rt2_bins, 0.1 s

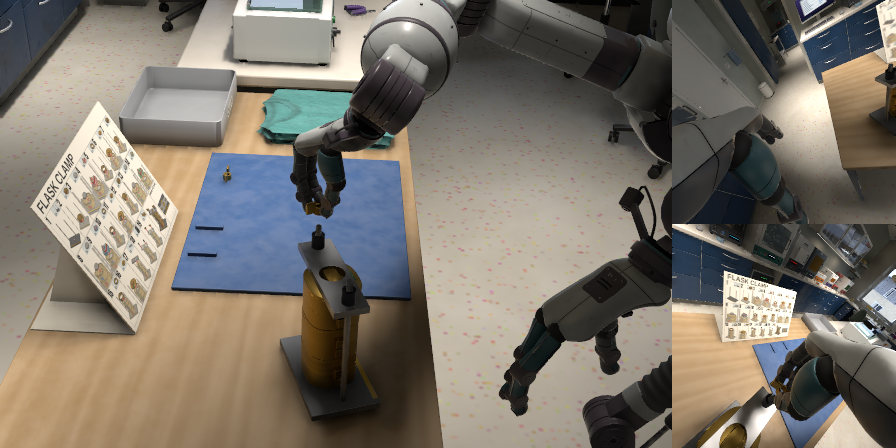R 768 75 306, 0 1 -100, 62 -79 0, 9, tips 21 41 153, 34 70 154, 8 71 155. L 475 491 322, 1 0 -100, -92 -39 -1, 119, tips 22 14 152, 30 -130 154, 6 -130 154. Base. Camera 792 1243 1019, -4 -84 -54, -100 2 4

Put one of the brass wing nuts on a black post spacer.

0 128 128 126 126 127 130 255 128 128 128 128 128 128 128 128 128 128 128 128 128 128 128 0 128 128 128 128 128 128 128 128 128 128 128 128
